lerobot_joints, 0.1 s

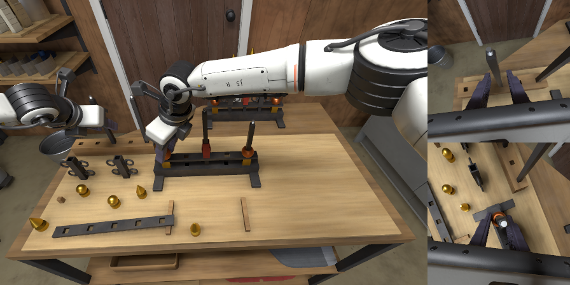R joints 99 0 -110 72 -78 54 10, 528 115 104, 17 29 -94, 86 -51 0, 34. L joints 95 56 -108 99 -124 49 59, 632 306 123, 64 0 -77, 0 -100 0, 38. Torso joints 360. Base. Head -3 46. Camera 151 -4 531, 69 -4 -72, -5 -100 0
{"right_j1.pos": 98.9, "right_j2.pos": 0.0, "right_j3.pos": -110.3, "right_j4.pos": 71.7, "right_j5.pos": -78.2, "right_j6.pos": 54.4, "right_j7.pos": 10.1, "right_grip.pos": 27, "left_j1.pos": 95.3, "left_j2.pos": 56.1, "left_j3.pos": -108.5, "left_j4.pos": 99.1, "left_j5.pos": -124.0, "left_j6.pos": 49.4, "left_j7.pos": 58.9, "left_grip.pos": 30, "t1.pos": 360.4, "forward.pos": 0.0, "left.pos": 0.0, "turn_left.pos": 0.0, "pan.pos": -3.0, "tilt.pos": 45.9}

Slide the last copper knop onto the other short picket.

{"right_j1.pos": 98.9, "right_j2.pos": 0.1, "right_j3.pos": -110.2, "right_j4.pos": 71.8, "right_j5.pos": -78.2, "right_j6.pos": 54.3, "right_j7.pos": 10.1, "right_grip.pos": 0, "left_j1.pos": 94.8, "left_j2.pos": 55.8, "left_j3.pos": -108.4, "left_j4.pos": 98.5, "left_j5.pos": -124.3, "left_j6.pos": 48.9, "left_j7.pos": 59.0, "left_grip.pos": 30, "t1.pos": 360.4, "forward.pos": -0.2, "left.pos": 0.0, "turn_left.pos": 0.0, "pan.pos": -2.9, "tilt.pos": 45.9}
